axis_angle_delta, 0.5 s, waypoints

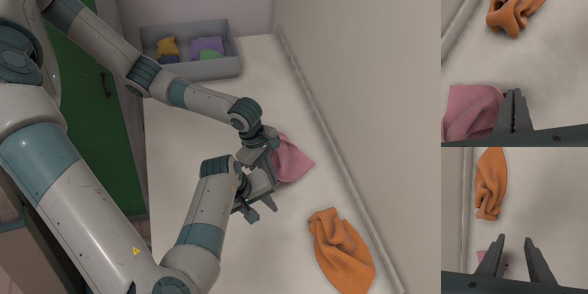R 531 -309 147, 47 13 -88, -88 6 -46, 40. L 620 -162 53, 28 -19 -94, -84 -53 -14, 3. Base. Camera 258 -855 1029, 20 65 -73, 95 -30 -1

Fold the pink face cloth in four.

right position: 0.0 0.0 0.0
left position: -2.4 0.6 0.5; rotation: 0.28 -0.19 -0.94 22.1; gripper: 0.0
base: 0.0 0.0 0.0
